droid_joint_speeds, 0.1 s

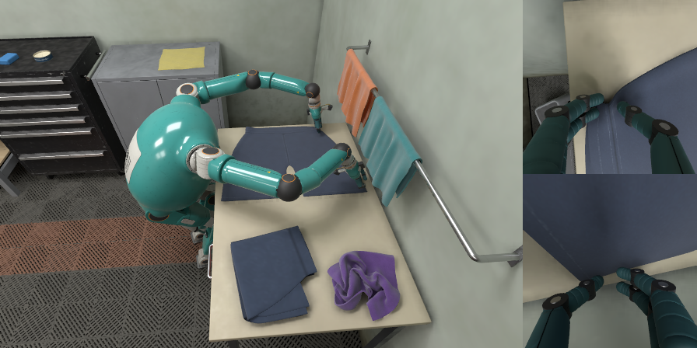R joints 111 79 -79 82 71 -60 -28, 723 -387 821, 56 -14 -82, 39 91 11, 17, tips 0 -17 146, 12 17 147, -12 16 147. L joints 127 32 -82 50 -90 77 -65, 710 14 820, 26 -7 -96, -37 -93 -3, 21, tips 0 19 146, 12 -16 147, -12 -22 146. Torso joints 304. Base. Camera 26 -1041 1802, 22 64 -74, 94 -33 0

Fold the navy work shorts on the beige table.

[0.01, -0.01, 0.00, -0.01, 0.00, -0.01, 0.00, 0.94, 0.000, 0.015, 0.000, 0.000, -0.015, 0.000, 0.000, -0.019, 0.001, 0.01, -0.02, 0.00, 0.01, 0.00, 0.00, 0.03, 0.91, 0.000, 0.000, 0.000, 0.000, 0.014, 0.000, 0.000, 0.000, 0.000, 0.000, 0.000, 0.000, 0.00]
